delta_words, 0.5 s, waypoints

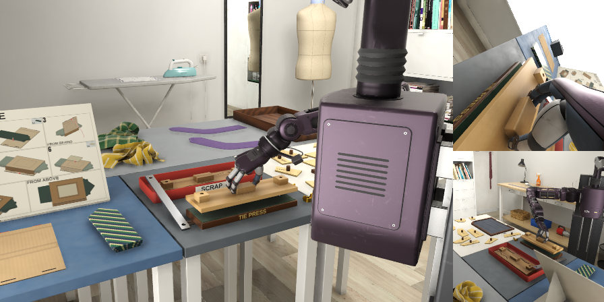R 46 416 1055, -21 92 34, -87 -2 -49, 55, tips 13 7 104, 20 74 106, 6 74 105, -9 36 47, -18 36 43. Base. Camera 485, 0 29 96, 100 0 0

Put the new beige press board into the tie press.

R down 23 close 14t500524496i499488500m499487498r500500500l500500500 B500500500
